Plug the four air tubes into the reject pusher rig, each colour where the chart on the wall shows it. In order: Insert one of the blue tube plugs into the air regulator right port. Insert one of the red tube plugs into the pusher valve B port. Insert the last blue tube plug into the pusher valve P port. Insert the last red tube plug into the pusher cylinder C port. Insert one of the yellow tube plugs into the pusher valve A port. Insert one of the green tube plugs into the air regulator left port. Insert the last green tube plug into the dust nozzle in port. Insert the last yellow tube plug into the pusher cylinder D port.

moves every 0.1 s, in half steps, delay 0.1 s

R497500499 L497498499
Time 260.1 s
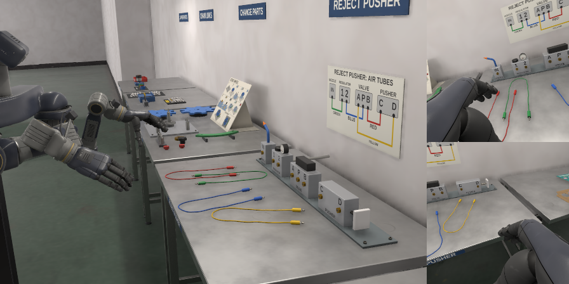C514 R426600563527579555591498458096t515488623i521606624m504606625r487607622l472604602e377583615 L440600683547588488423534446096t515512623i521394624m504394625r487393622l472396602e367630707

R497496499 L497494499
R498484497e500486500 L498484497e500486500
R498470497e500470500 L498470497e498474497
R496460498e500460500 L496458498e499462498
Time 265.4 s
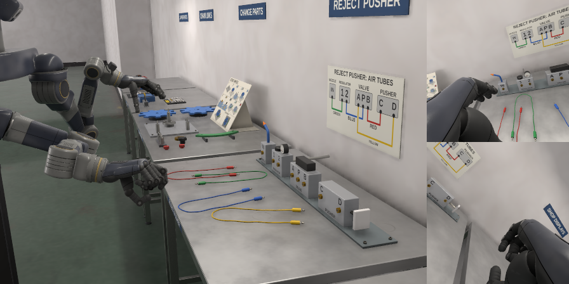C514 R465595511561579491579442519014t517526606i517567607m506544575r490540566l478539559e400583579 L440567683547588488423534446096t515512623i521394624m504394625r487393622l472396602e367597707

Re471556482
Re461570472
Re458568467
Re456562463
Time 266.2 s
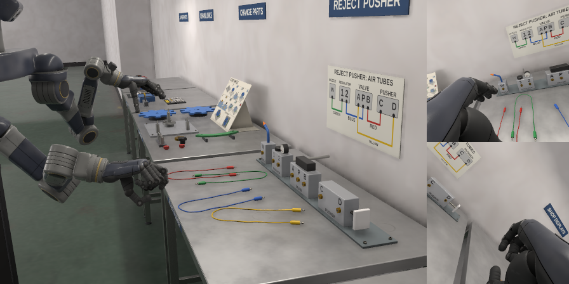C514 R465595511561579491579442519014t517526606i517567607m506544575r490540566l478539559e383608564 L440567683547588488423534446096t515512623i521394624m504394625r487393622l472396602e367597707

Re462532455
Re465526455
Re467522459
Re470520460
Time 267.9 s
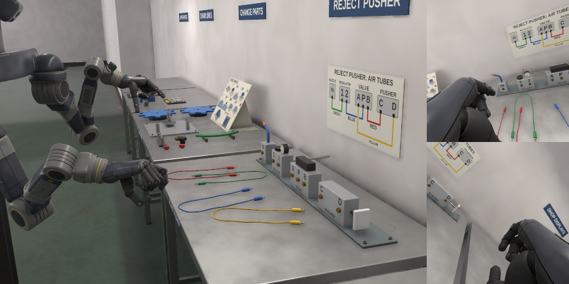C514 R465595511561579491579441519014t517526606i517567607m506544575r490540566l478539559e371616550 L440567683547588488423534446072t515512623i515395624m506456575r489460568l479462566e367597707

Lr501499499l501500498
Ll501500498 B503500499
Lr500500499l501500498 B509500497
Ll500500499 B518499494
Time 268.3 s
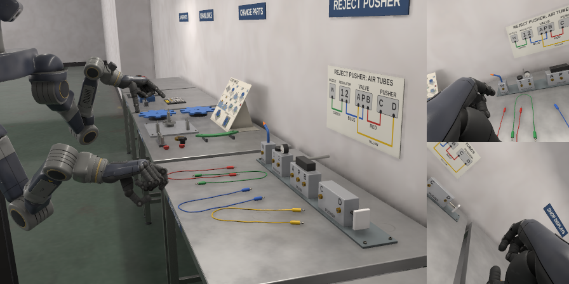C514 R465595510561579491579441519014t517526606i517567607m506544575r490540566l478539559e371616550 L440567683547588488423534446072t515512623i515395624m506456575r490459567l479461561e367597707

B526499491
B533499488
B540498486
B546498485
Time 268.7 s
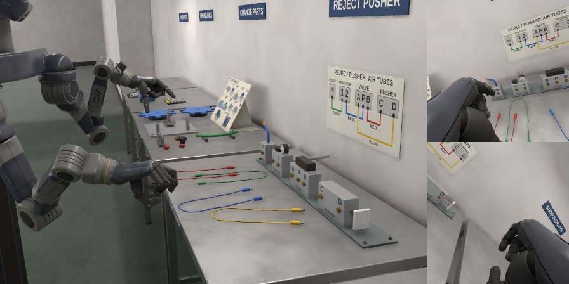C514 R473595505561579489579441517014t517526606i517567607m506544575r490540566l478539559e380616547 L452567678546588487421534448072t515512623i515395624m506456575r490460566l479462560e381597704

B550498483
B553497481
B556497481
B558497481
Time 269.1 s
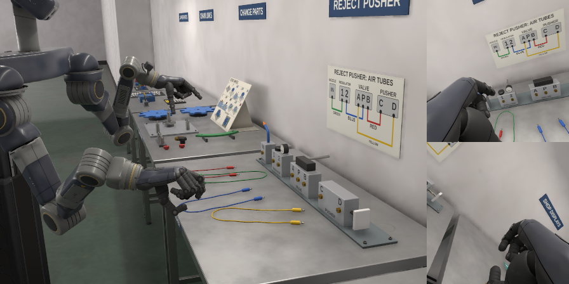C514 R490595493560579486580441513014t517526606i517567607m506544575r490540566l478539559e399616539 L478567667545588484419534452072t515512623i515395624m506456575r490460566l479462560e408597696

B558497480
B556497480
B554498481
B551498483
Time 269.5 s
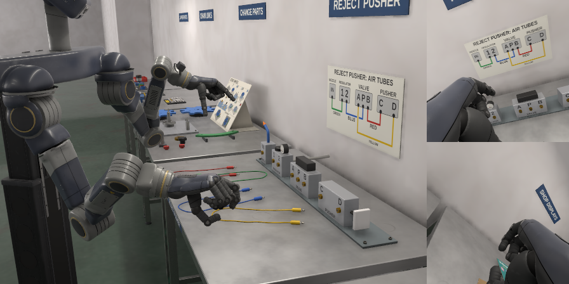C514 R510595475559579482581441507014t517526606i517567607m506544575r490540566l478539559e425616527 L511568650544588481416533458072t515512623i515395624m506456575r490460566l479462560e445597683

B546498484
B540498486
B533499488
B526499491
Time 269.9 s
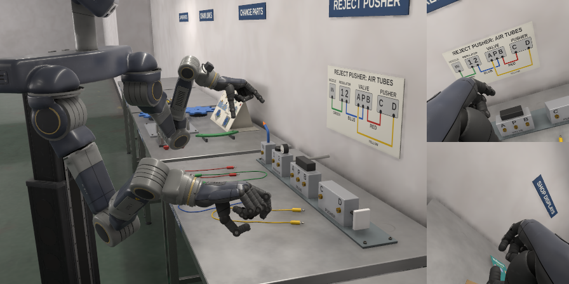C514 R522595464558579479581442504014t517526606i517567607m506544575r490540566l478539559e437616521 L530568638543588479414533462072t515512623i515395624m506456575r490460566l479462560e463597676

R494496501 B519499494
B511500497
hold
hold
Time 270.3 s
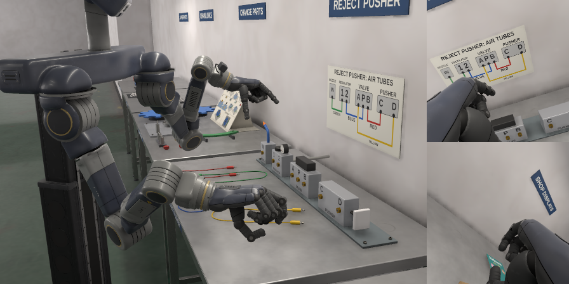C514 R528595458557579478581441502014t517526606i517567607m506544575r490540566l478539559e444616517 L540567632543588479413534463072t515512623i515395624m506456575r490460566l479462560e473597671

hold
hold
hold
hold
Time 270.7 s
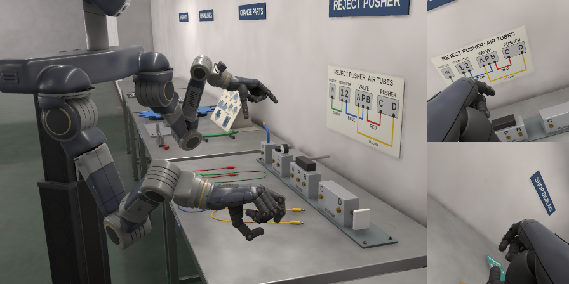C514 R527595459558579478581441502014t517526606i517567607m506544575r490540566l478539559e444616517 L539567633543588478413534463072t515512623i515395624m506456575r490460566l479462560e473597671

hold
hold
hold
hold
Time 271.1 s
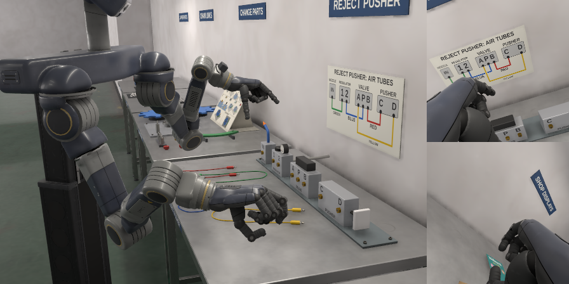C514 R527595458558579478581441502014t517526606i517567607m506544575r490540566l478539559e444616517 L539567633543588478413534463072t515512623i515395624m506456575r490460566l479462560e473597671

hold
hold
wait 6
L497500502500498500500t500499500i500502501
L493502508499490505500t500491502i500515502
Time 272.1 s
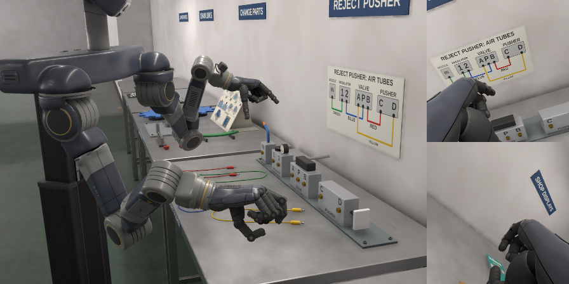C514 R527595458558579478581441502014t517526606i517567607m506544575r490540566l478539559e444616517 L539567633543588478413534463072t515512623i515395624m506456575r490460566l479462560e473597671

L487508517496480514500t500488501i500517499
L484522528494468522500t500486500i500513497e506458534
L481538536491458528500t500489495i500510487e488442551
L477554541492452530500t500489489i501511484e481440548
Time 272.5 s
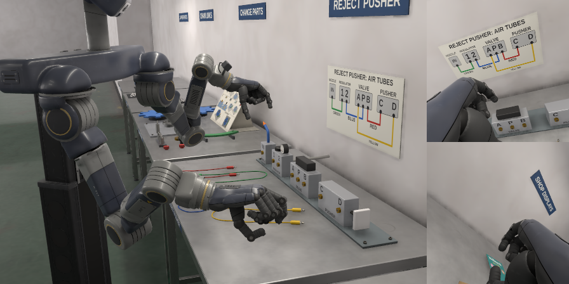C514 R528595458558579478581441502014t517526606i517567607m506544575r490540566l478539559e444616517 L537572638535592483419521446049t515498624i515413623m506456575r490460566l479462560e473589678

L476564539495448528500t500488484i501510487e478434547
L480570537497448527500t500490487i501510494e478422547
L480576534499448526500t501488492i501509499e485418543
L480580534500446523500t502490497i501505500e500428528
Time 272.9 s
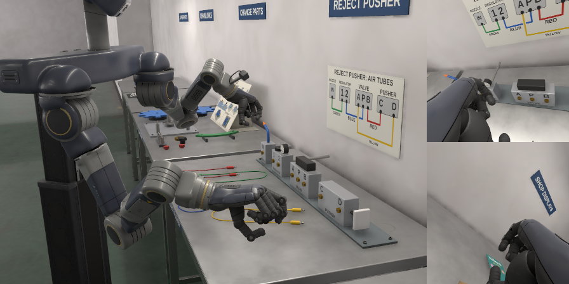C514 R527595458558579478581441502014t517526606i517567607m506544575r490540566l478539559e444616517 L532585646522597489439505421029t516485609i516425608m506456575r490460566l479462560e469578686

L480582534500446521500t501495499i501504500e508446518
L481586532501448518500i500502500e517468506
L484588528502448515500e525484499
L484592525501450513500t500498500e528488496
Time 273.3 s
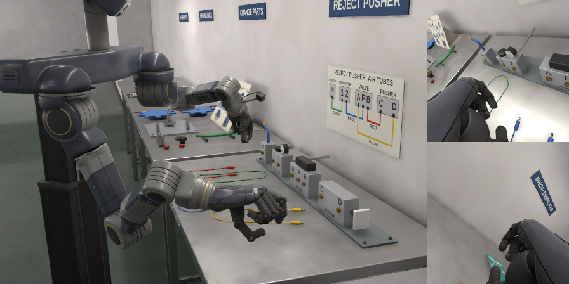C514 R527595458558579478581441502014t517526606i517567607m506544575r490540566l478539559e444616517 L528604654509600496476498403017t517476607i517432608m506456575r490460566l479462560e470566690

L485596522502450511500t500499499i500503499m500500499l500499499e531492494
L487596521502452508500t500493498i501508497m500500497r500500497l501499498e536492491
L488594519503456505500t500498499i500502499m501500500r500500499l500500499e539496487
L491584512501462502500t500499501i499497501m500500501r500500501e527514487
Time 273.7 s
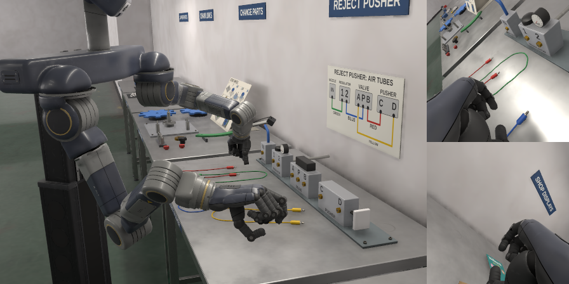C514 R527595458558579478581441502014t517526606i517567607m506544575r490540566l478539559e444616517 L525626660501600499515499401014t517474606i518435607m506456573r490460565l479461559e477563689

L492572507500470500500l500500501
L495554503500482500500r500500501
L497540502500490500500
L497520499
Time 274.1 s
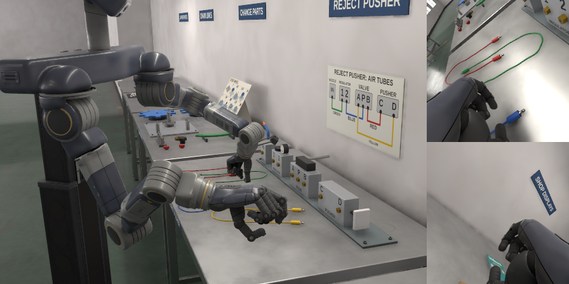C514 R528595458557579478581441502014t517526606i517567607m506544575r490540566l478539559e444616517 L524643662500600500537500407014t517473607i517432608m506456574r490460566l478461559e480569686

L497504499
hold
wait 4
L496496498
hold
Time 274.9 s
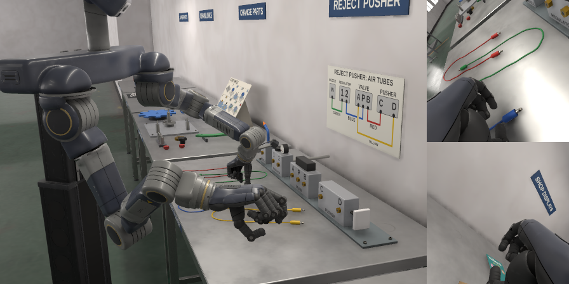C514 R527595458558579478581441502014t517526606i517567607m506544575r490540566l478539559e444616517 L524645662500600500539500408014t517473607i517432608m506456574r490460566l479461560e480571685

hold
hold
L502512503
L505524509
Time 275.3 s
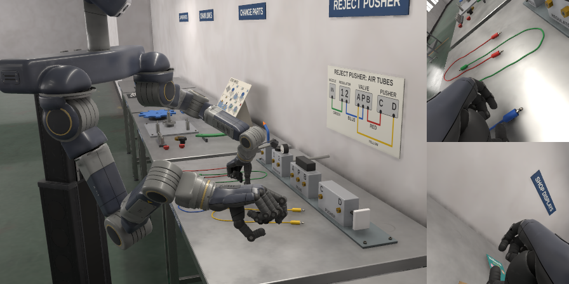C514 R527595458558579478581441502014t517526606i517567607m506544575r490540566l478539559e444616517 L524645662500600500539500408014t517473607i517432608m506456574r490460566l479461560e480571685

L504528507500502500500
L502528503e508508493
L500524500e509504495
L497514499500500500500
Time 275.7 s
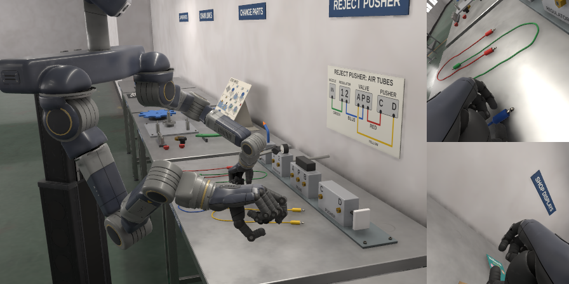C514 R528595458558579478581441502014t517526606i517567607m506544575r490540566l478539559e444616517 L525652663500600500538500407014t517473607i517432608m506456574r490460566l479461560e481573684

L497506499
hold
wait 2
L497500499t501495500i501505501
L496500500
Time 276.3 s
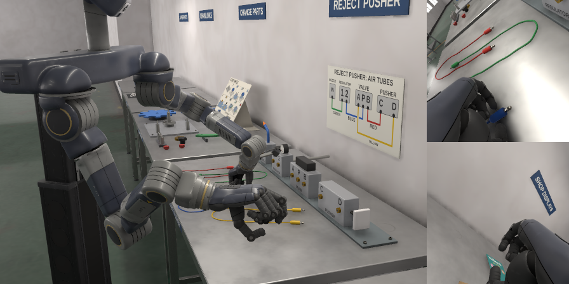C514 R527595458558579478581441502014t517526606i517567607m506544575r490540566l478539559e444616517 L525653663500600500538500407014t517473607i517432607m506456574r490460566l479461560e481573684

hold
Li500505500
Li500505500
Lt500499500i500505500
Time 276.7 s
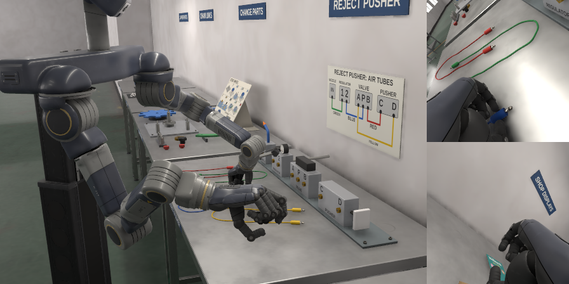C514 R527595458558579478581441502014t517526606i517567607m506544575r490540566l478539559e444616517 L524653664500600500538500407006t518468607i518439608m506456574r490460566l479461560e481573684

Lt500497500i501505500
Lt500496500
Lt500497498i501504498
Lt501487492i502512492m500500497r500500497l500500498
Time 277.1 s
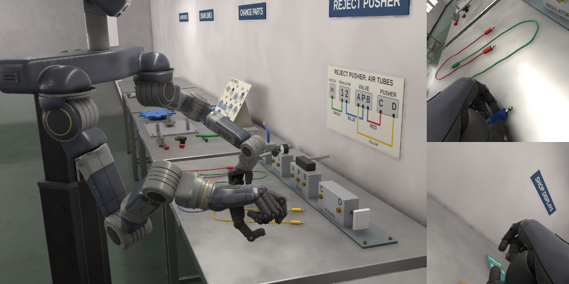C514 R527595458558579478581441502014t517526606i517567607m506544575r490540566l478539559e444616517 L524653664500600500538500407002t518467607i519442608m506456574r490460566l479461560e481573684

Lt503478485i504520485l501500497
Lt504476484i505522484m500500497r500500497
L498496501t503476485i505523484m500500497r500500497l501499497
L498484504m500500497r500500497
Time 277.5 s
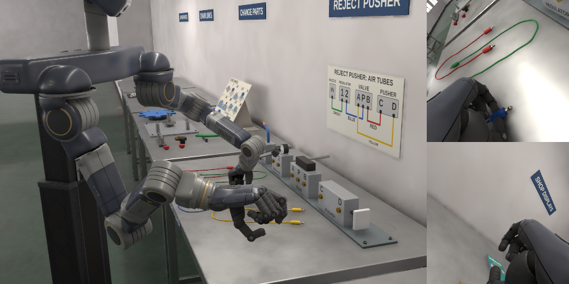C514 R528595458558579478581441502014t517526606i517567607m506544575r490540566l478539559e444616517 L524653664500600500538500407000t518464604i519443607m506456571r490460563l479461557e481574684

L500468507499500498500i505523483m500500497r500500497l500500498
L503456521495502491500t504477485m500500497r500500497l500500498
L506452538489506485500
L512454558486510480500i505523482m500500497r500499497l500499498e431454533
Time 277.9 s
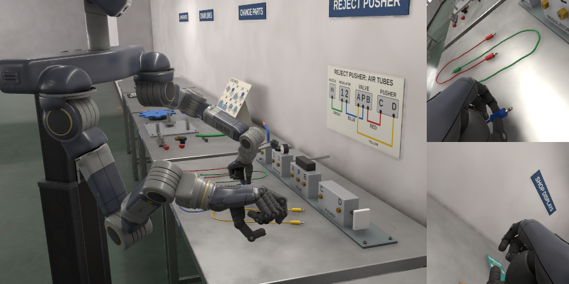C514 R528595458558579478581441502014t517526606i517567607m506544575r490540566l478539559e444616517 L526646667504600497537496407000t517464605i519443608m506456567r490460559l479460554e477570686

L517460571485514474500e417454529
L522470579484514472500e411466521
L526482577484514472500m500499498r500499499l500499499e429464513
L528498565487512473500e462444510
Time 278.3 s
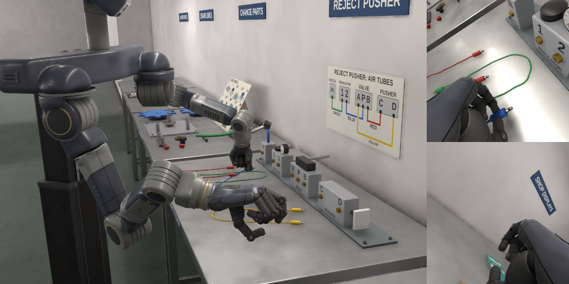C514 R527595458558579478581441502014t517526606i517567607m506544575r490540566l478539559e444616517 L531639683522596484525479406000t517464605i519443608m506456564r490459557l478459552e460561693

L527508551489510476500e492438507
L523512535492506482500i505523481r500499499e499466503
L517514518495504487500e500498500
L506510506e500504500
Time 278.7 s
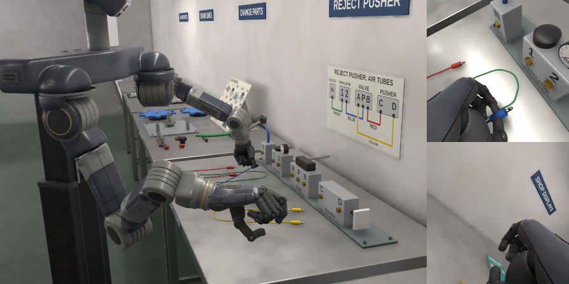C514 R528595458558579478581441502014t517526606i517567607m506544575r490540566l478539559e444616517 L538641693535590475514468406000t517464605i519443608m506455563r490458556l478458551e455551694

L500502500
L497498499502500499500
hold
hold
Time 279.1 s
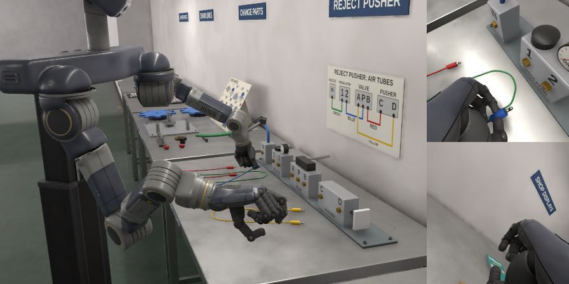C514 R527595458558579478581441502014t517526606i517567607m506544575r490540566l478539559e444616517 L538641693536589474513468406000t517464605i519443608m506455563r490458556l478458551e455551694

L508498502499498505500
L518496503496498514500
L524496505493496520500
L526496506492494523500
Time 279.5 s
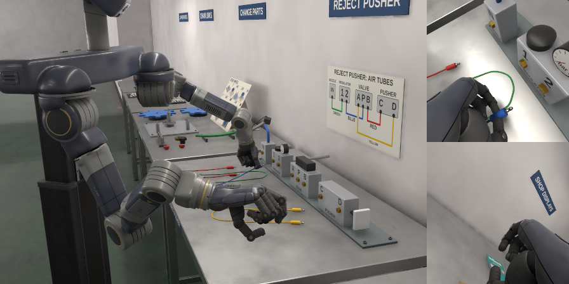C514 R527595458558579478581441502014t517526606i517567607m506544575r490540566l478539559e444616517 L541641694530591473516467407000t517464605i519443608m506455563r490458556l478458551e459551694

L526496506493496525500
L526496506493496525500
L525498507494496522500
L524498505496496516500
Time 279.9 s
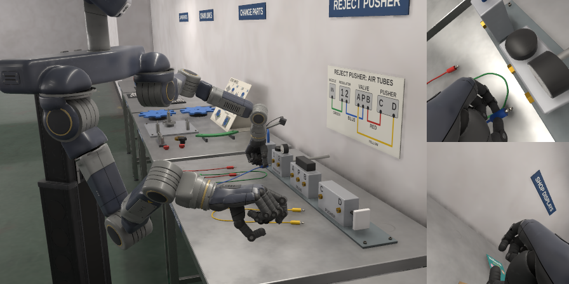C514 R528595458558579478581441502014t517526606i517567607m506544575r490540566l478539559e444616517 L547641695514594468526466410000t517464605i519443608m506455563r490458556l478458551e473551691

L520498502
L515498503
L511496503
L509496504t505477486i506523480r499499500e519496494
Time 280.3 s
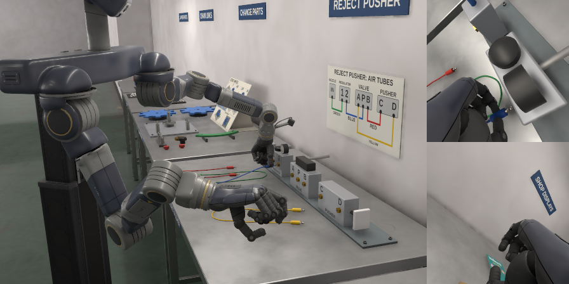C514 R528595458558579478581441502014t517526606i517567607m506544575r490540566l478539559e444616517 L551641696509594467529466411000t517464605i519443608m506455563r490458556l478458551e481553689

L505500501e513496495
L501502502500500500500
L498502501
L498500501
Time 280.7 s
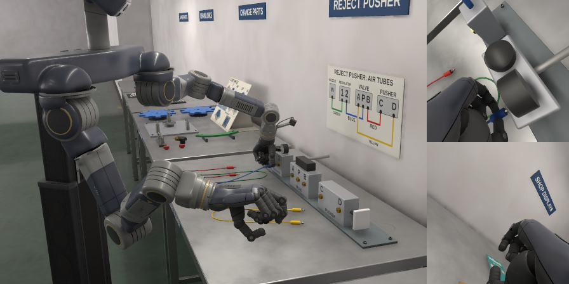C514 R527595458558579478581441502014t517526606i517567607m506544575r490540566l478539559e444616517 L553642697509594467529466411000t518464605i519444607m506455563r490457556l478458551e483553688

L503498501500498500500
L505496501
L507496500499494503500
L507496500500492504500
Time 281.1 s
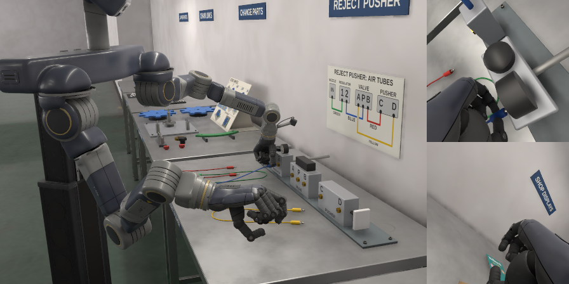C514 R527595458558579478581441502014t517526606i517567607m506544575r490540566l478539559e444616517 L553641697510594467531466411000t517464605i519444607m506455563r490457556l478458551e484553687

hold
hold
hold
hold
L508498502498492504500
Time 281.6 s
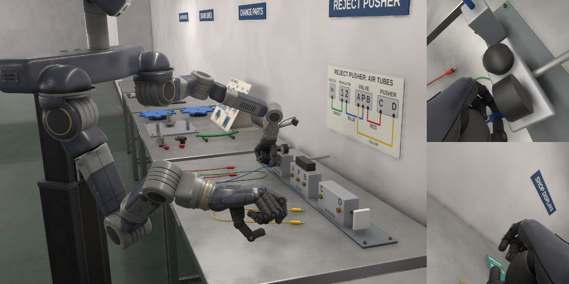C514 R527595458558579478581441502014t517526606i517567607m506544575r490540566l478539559e444616517 L554641697509594468534466412000t517464605i519444607m506455563r490457556l478458551e486553686

L514498504497486506500
L518498503499486505500
L521498504500484507500
L525498507498484508500
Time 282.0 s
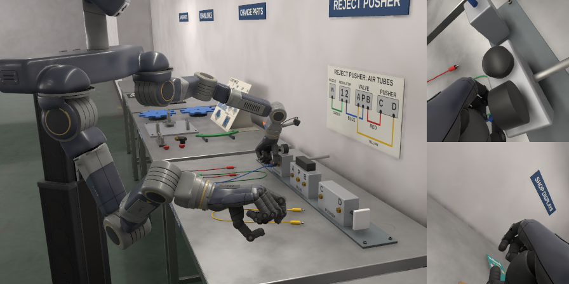C514 R527595458558579478581441502014t517526606i517567607m506544575r490540566l478539559e444616517 L555641697508594467542467416000t515464605i519443608m506455563r490457556l478458551e490555684

L526498506499486505500t507477485i506523482
L520498502499498498500
L518498503500510493500
L516498504501512495500
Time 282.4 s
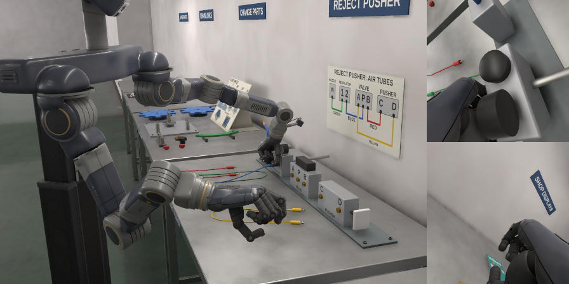C514 R527595458558579478581441502014t517526606i517567607m506544575r490540566l478539559e444616517 L557641698507594467551468420000t512463604i518443608m506455563r490457556l478458551e495557681

hold
L515498503501502497500
hold
hold
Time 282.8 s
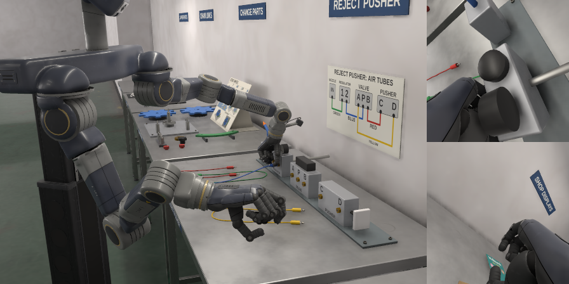C514 R527595458558579478581441502014t517526606i517567607m506544575r490540566l478539559e444616517 L557641698507594467547468418000t512462604i518443608m506455563r490457556l478458551e494556682

L508498502500512493500
L503500501503522489500
L496500500503524489500e465484520
L492500498501522490500
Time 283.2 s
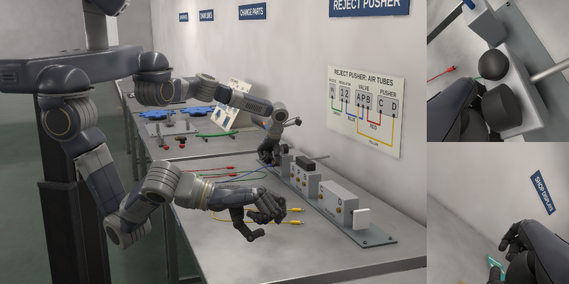C514 R527595458558579478581441502014t517526606i517567607m506544575r490540566l478539559e444616517 L557641698508594467539467414000t513463605i518443608m506455563r490457556l478458551e490555684

L492500498500514493500
hold
L495500496500502500500
hold
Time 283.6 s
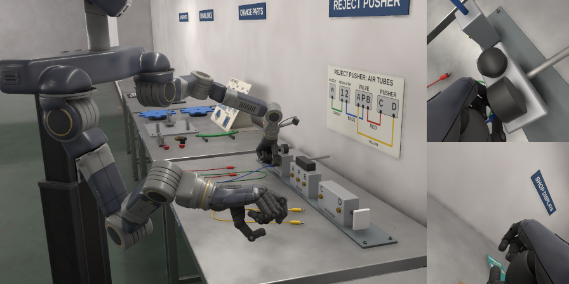C514 R528595458557579478581441502014t517526606i517567607m506544575r490540566l478539559e444616517 L556641698510594467528466410000t516463605i518443608m506455563r490457556l478458551e485553687

L496500498t503482489i504519487
L497498499t501494497i502507497
L499498498t500501500i500499500
Lt500502500i499498500
L499498498t500503501i499498499
